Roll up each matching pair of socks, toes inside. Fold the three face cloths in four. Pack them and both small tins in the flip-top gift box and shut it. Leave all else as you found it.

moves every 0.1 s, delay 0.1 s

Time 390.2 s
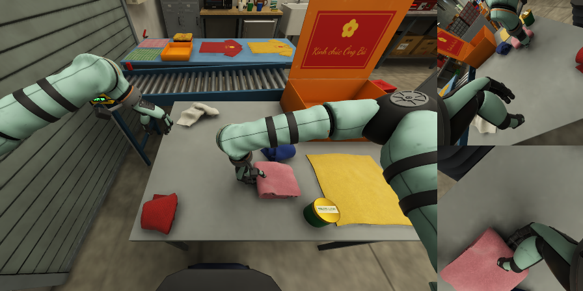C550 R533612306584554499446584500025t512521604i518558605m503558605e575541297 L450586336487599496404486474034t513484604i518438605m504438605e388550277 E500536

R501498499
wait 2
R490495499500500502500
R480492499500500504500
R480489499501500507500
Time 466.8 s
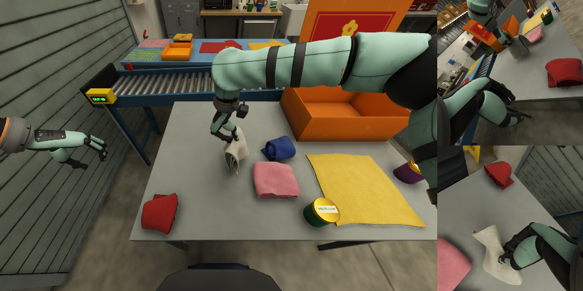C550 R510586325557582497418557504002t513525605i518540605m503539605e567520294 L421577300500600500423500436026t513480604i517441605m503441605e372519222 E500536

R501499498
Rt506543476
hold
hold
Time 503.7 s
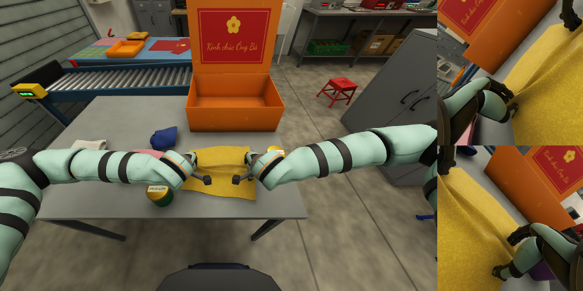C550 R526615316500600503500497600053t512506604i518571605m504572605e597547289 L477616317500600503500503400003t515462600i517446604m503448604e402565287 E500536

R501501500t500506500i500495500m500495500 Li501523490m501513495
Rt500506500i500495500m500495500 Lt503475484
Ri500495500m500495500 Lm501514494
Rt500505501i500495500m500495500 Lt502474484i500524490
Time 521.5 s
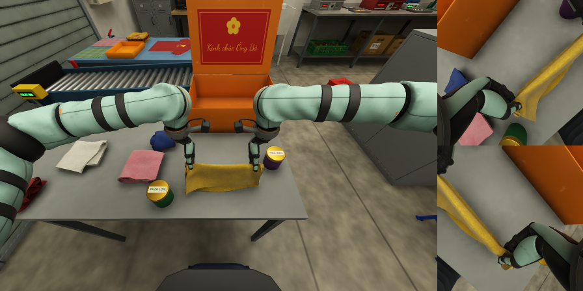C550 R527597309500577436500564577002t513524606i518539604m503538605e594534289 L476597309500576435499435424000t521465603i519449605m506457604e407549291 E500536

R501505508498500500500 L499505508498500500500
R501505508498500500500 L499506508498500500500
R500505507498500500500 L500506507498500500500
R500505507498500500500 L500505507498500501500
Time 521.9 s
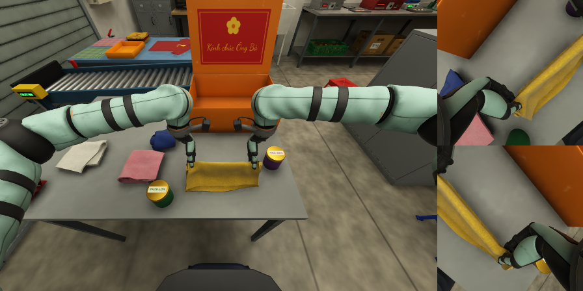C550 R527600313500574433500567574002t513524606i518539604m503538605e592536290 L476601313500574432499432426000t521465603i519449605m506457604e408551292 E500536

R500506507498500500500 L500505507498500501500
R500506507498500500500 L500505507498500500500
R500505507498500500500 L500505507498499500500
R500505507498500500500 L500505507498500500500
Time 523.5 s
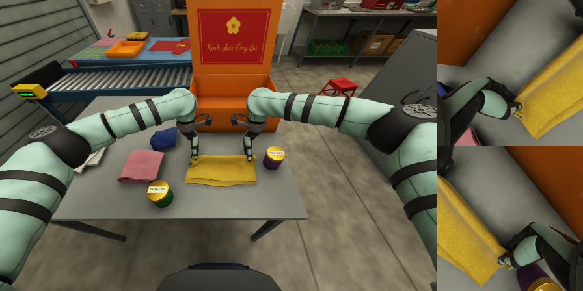C550 R527612327500568427500573568002t513524606i518539604m503538605e582546295 L477612327500568427500427432000t521465603i519449605m506457604e419559295 E500536

L500498499
hold
hold
hold
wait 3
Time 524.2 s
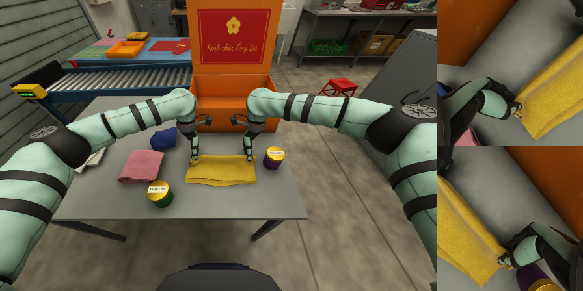C550 R527612327500568427500573568002t513524606i518539604m503538605e582547295 L477612327500568427500427432000t521465603i519449605m506457604e419559295 E500536

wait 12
Rt506546474i496476484 Lt498466479
R500498498t504537483i498485491m501495495 Lt496476487i498517492m498505496
R500498498501500500500t501514495i500507500m500511500 L500498498t493498498i499502498m498493500
R500497498t500495499i500519502m500523502 L500497497501500500500t492515501i500492500m498484501
R500497497501500500500t500491499i500520500m501518500 Lt492518502i500491501m499482502
Rt500488499i499517499m501514499 L499498498501500500500t493518501i500492501m499485502
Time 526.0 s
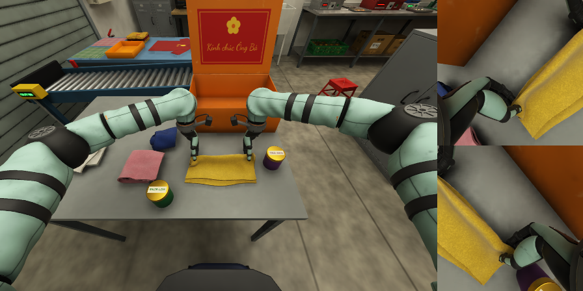C550 R527611327500569427500573569015t513526604i518552606m503554606e582546295 L477611327500569427500427431014t516472604i518444605m504447604e418559295 E500536

R500498498501500500500t500494500i500507499m500505499 L499498498501500500500t498508500i500497500m499494500
R500498498t500499500i500501500m500501500 L500497498501500500500t500502500m499500500
R500497498501500500500i500498500 L500497497501500500500t501499500m500502500
R500497497
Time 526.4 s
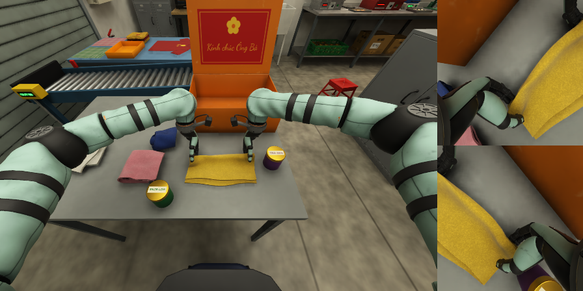C550 R527611327500570428500572570032t513517604i518562605m503562605e583546295 L477611327500570428500428430032t512483604i518439605m503438605e418559295 E500536

Ri500499500 L500498498501500500500
Lt500499500
hold
R500498499501500500500
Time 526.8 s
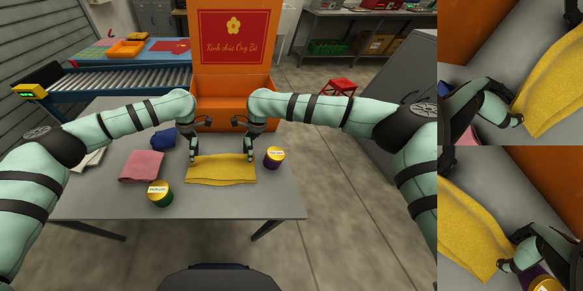C550 R527611326500570429500571570031t513518604i518561605m504561605e584546295 L476611326500570429500429430030t513482604i518439605m503439605e417558294 E500536

hold
hold
hold
R500498502501500500500 L500498501501500500500
R500498505503500500500 L500497505503500500500
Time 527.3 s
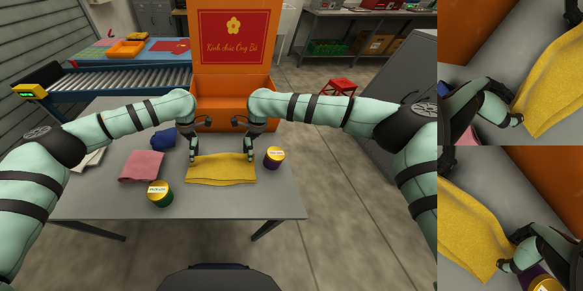C550 R527611326500571429500571571031t513518604i518561605m504561605e584545294 L476611326500570429500429430030t513482604i518439605m503439605e417558295 E500536

R500498507504500500500 L500497507504500500500
R500497507504500500500 L500497508505500500500
R500496508505500500500 L500497508506500500500
R500496508506500500500 L500496508506500500500
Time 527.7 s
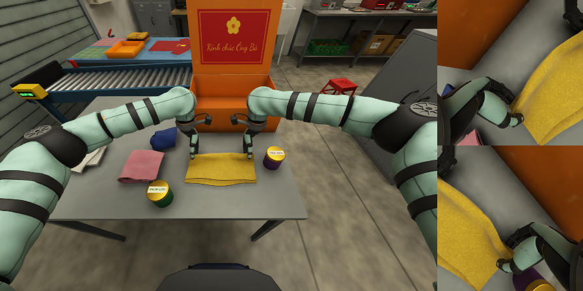C550 R527611330500574433500567574031t513518604i518561605m504561605e583545295 L476611330500574433500433426030t513482604i518439605m503439605e417558295 E500536

R500494509507500500500 L500494508507500500500
R500491509508500500500 L500491509508500500500
R500488508510501500500 L500488509509499500500e499500500
R500486508510501500500 L500486508510499500500e498500500
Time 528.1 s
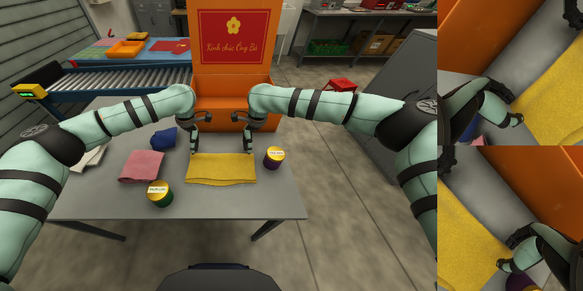C550 R527608335500582442500558582031t513518604i518561605m504561605e584544294 L477608335500582442500442418030t513482604i518439605m503439605e417557295 E500536

R500485506510500500500 L499485506510500500500
R500485503509499500500 L499485503509501500500
R501485500508498500500 L501487500508503500500
R503485498507498500500 L501488498507504500500
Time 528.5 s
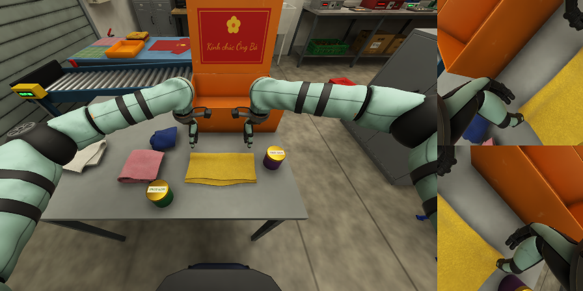C550 R527602338500589455500545589030t513518604i518561605m504561605e587540293 L476602338500589454499454411030t513482604i518439605m503439605e415555294 E500536

R506484497507497500500 L501488497507506500500
R509484497507496500500 L502488496507508499500
R511483496506496501500 L503488496506510499500
R513483495506495501500 L503488495506512499500
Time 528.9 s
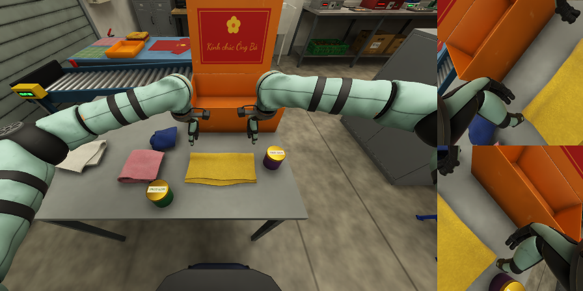C550 R530596337502594465495535593030t513518604i518561605m504561605e592537290 L477598337497593465489464407030t513482604i518439605m503439605e412554293 E500536

R515483495506495500500 L504489494506513499500
R516484495505495500500 L504490494506513499500
R517484494505494501500 L504490495505514498500
R518485494505494501500 L504491495504514498500
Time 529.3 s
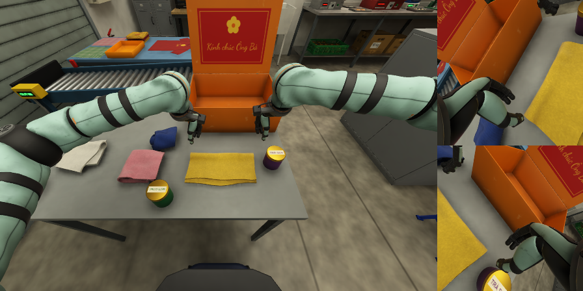C550 R537589336504596474487527596030t513518604i518561605m504561605e600534285 L479594336492596475470473408030t513482604i518439605m503439605e409555292 E500536

R518487494504494500500 L505492494504514498500
R517488494503494500500 L505493493504514498500
R517490494503494501500 L504495494503513498500
R516492494504495501500 L504496494503512498500
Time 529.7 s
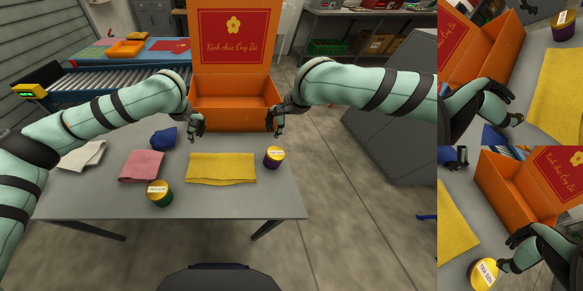C550 R545584334505598480478520595030t513518604i518561605m504561605e608533278 L481591334490598483450480415030t513482604i518439605m503439605e407556291 E500536

R516494493503495501500 L505498494503512498500
R516495492503494501500 L505498494502512497500
R517496491503493501500 L505499493502512497500
R518496490502493501500 L506499493502513497500
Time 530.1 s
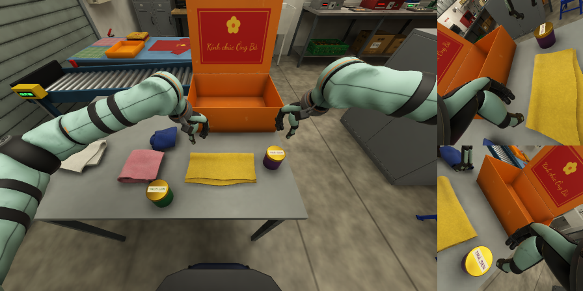C550 R552582331505599486469514594030t513518604i518561605m504561605e615532270 L483591332491599488435485426030t513482604i518439605m503439605e406559290 E500536

R519496490502493501500 L507500493502514497500
R520496489502492501500 L508500492502514497500
R520496487502492501500 L508500492501515496500
R521497486502492501500 L508500492501515496500e504514499
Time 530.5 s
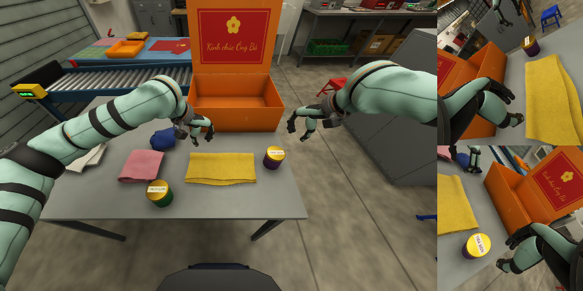C550 R559581328504599490460511591030t513518604i518561605m504561605e622532261 L486591329493599493422490438030t513482604i518439605m503439605e406563289 E500536

R521496487502492502500 L508500492502515497500e506513499
R520496487502492502500 L508500491502515497500e506511500
R520496487502492501500 L508500492501515497500
R519497487502492501500 L508501492501515497500
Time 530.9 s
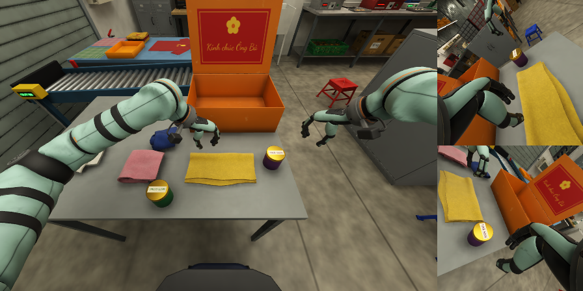C550 R570580322503600494447506585030t513518604i518561605m504561605e627530249 L490592326497600496408496461030t513482604i518439605m503439605e407568289 E500536

R518497487502492501500 L508500492501514497500
R517498487501492501500 L508500492501513497500
R516498488501493501500 L507500493501512498500
R515497489501494501500 L506500494501512498500
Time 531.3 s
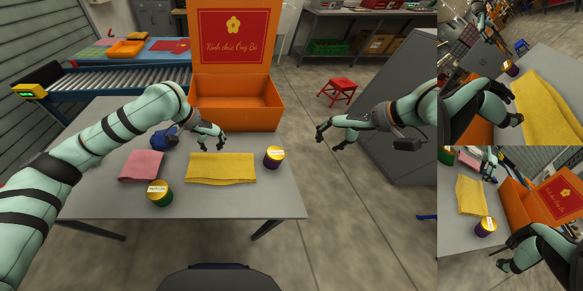C550 R578580316501600498437503578030t513518604i518561605m504561605e629527238 L494593323501600498402500481030t513482604i518439605m503439605e409571289 E500536

R514497490501494500500 L505500494501510498500
R512497491501494500500 L505499494501509498500
R509498492500496500500 L503499495501507498500
R507498494500497500500 L502499497500505499500
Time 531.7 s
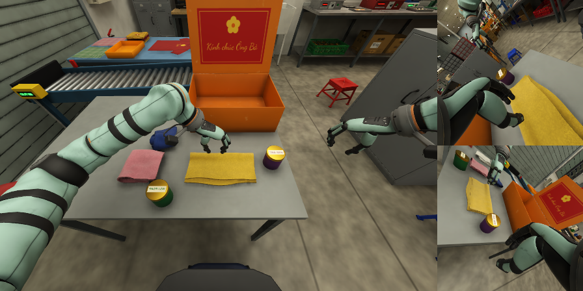C550 R583579313501600500431501573030t513518604i518561605m504561605e629525231 L497593321503600499400503495030t513482604i518439605m503439605e412573289 E500536

L501499498500503500500
hold
R499498499
hold
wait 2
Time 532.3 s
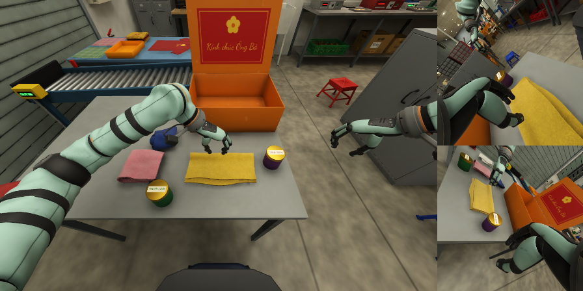C550 R585579312501600500429501571030t513518604i518561605m504561605e629524230 L498593321503600500400503500030t513482604i518439605m503439605e413573290 E500536

hold
L498499499
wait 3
L500507498t500506500i500494500m500494500
L501515498t500512500i500489500m500489500
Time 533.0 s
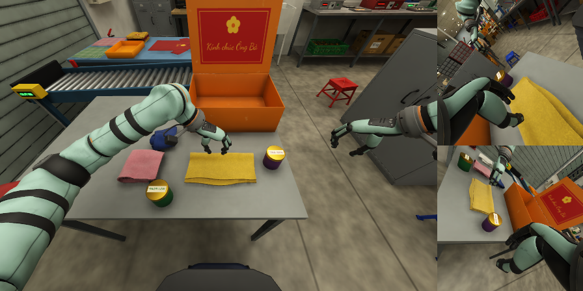C550 R585579312501600500429501571030t513518604i518561605m504561605e629524230 L497593321503600499400503500030t513482604i518439605m503439605e413573289 E500536

L502521498500501499500i500489500m500489500
L502524497
L501522497
R499498498 L501519498t500502500
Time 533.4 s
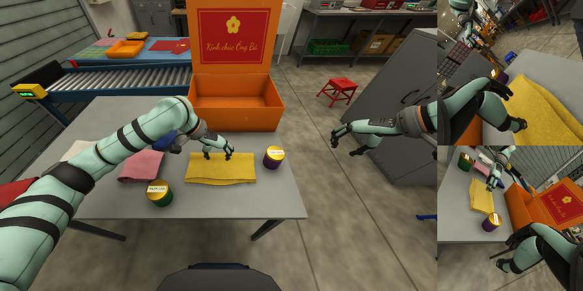C550 R585579312501600500429501571030t513518604i518561605m504561605e629524230 L499602320504600499400504501052t513493605i518428605m503428605e413579287 E500536

L501516498t500501500
L500513498
L500510498
L500508499e505509496
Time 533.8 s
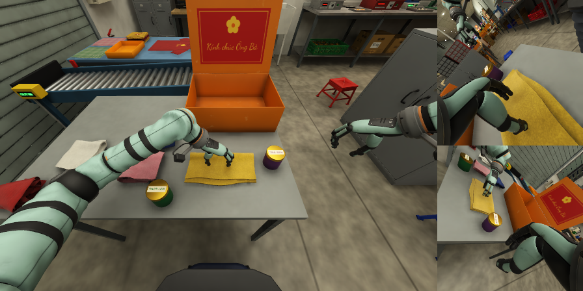C550 R585579312500600500429501571030t513518604i518561605m504561605e629524229 L499610319504600499400504501055t512494604i518427605m503427605e414584285 E500536

L500507499
L500505498
hold
hold
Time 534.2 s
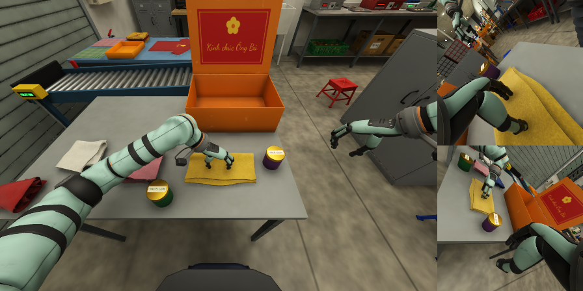C550 R585579312501600500429501571030t513518604i518561605m504561605e629525230 L500614319504600499400504501055t512494604i518427605m503427605e415587284 E500536

hold
L499499499t500495500i500506500m500505500
L499500499
L499501499i500505500m500505500
Lt500495500i500505500m500505500
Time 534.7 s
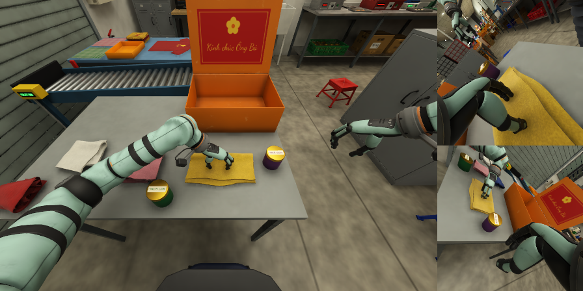C550 R585579312500600500429501571030t513518604i518561605m504561605e629525230 L500615319504600499400504501048t512492604i518432605m503431605e415587284 E500536

Li500505500m500505500
L500501500t501495500i500505500m500505500
Lt501495500i500505500m500505500
L499500499i500505500m500505500
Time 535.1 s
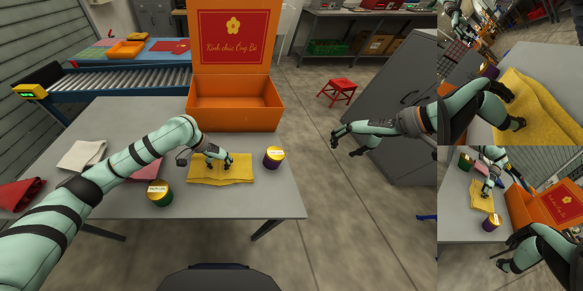C550 R585579312501600500429501571030t513518604i518561605m504561605e629525230 L500615320504600499400504501040t512489604i518437605m503436605e415588284 E500536

Lt500495500i500505500m500506500
L499501499t500495500i500505500m500506500
Lt500495500i500505500m500506500
Lt500495500i500505500m500506500
